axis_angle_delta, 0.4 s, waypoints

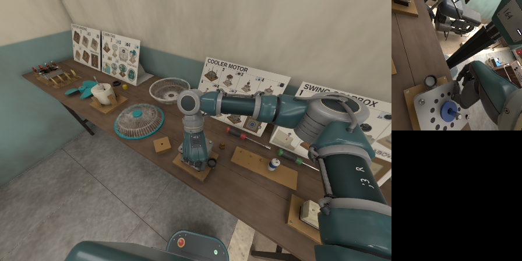R 368 54 113, 10 6 -99, -94 -33 -12, 4, tips 17 34 105, 18 63 109, 6 43 69, -10 41 61, -21 40 55. Base. Camera 129 14 566, 63 13 -76, 20 -98 0

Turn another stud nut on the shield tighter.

position: 0.1 0.0 -0.1; rotation: -0.20 -0.98 0.09 0.1; gripper: 0.0; thumb: 0.2 1.2 -0.6; index: 0.3 -1.5 -0.8; middle: 0.0 0.1 -0.1; ring: 0.0 0.0 -0.1; little: 0.0 0.0 0.0
base: 0.0 0.0 0.0
